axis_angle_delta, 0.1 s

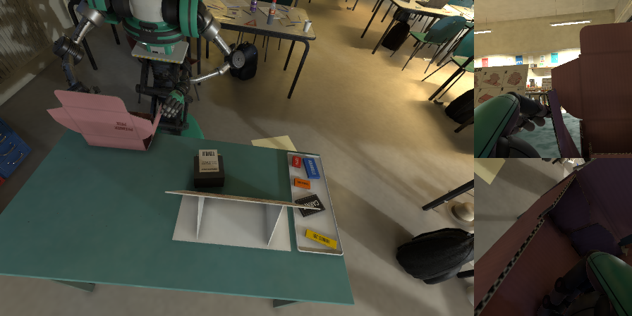R 571 -45 795, 27 2 -96, -6 100 1, 0, tips 9 42 122, 21 40 121, 3 52 126, -12 51 122, -28 53 109. L 459 136 868, 73 -44 -53, -68 -36 -64, 94, tips 15 7 124, 21 -103 125, 4 -100 125, -13 -101 122, -28 -100 105. Base. Camera 1220 448 1557, -62 6 -78, -7 99 13

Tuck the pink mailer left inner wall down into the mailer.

right position: -0.1 -0.3 -1.1; rotation: -0.49 0.87 -0.05 0.5; thumb: 0.0 0.0 0.0; index: 0.5 1.2 0.5; middle: 0.0 -0.2 0.0; ring: 0.0 0.0 0.0; little: 0.0 0.1 0.0
left position: 0.2 -3.7 1.0; rotation: -0.92 0.27 0.27 1.9; gripper: 9.4; thumb: 0.0 0.0 0.0; index: 0.1 -0.1 0.0; middle: 0.0 0.0 0.0; ring: 0.0 0.0 0.0; little: 0.0 -0.1 0.0
base: 0.0 0.0 0.0
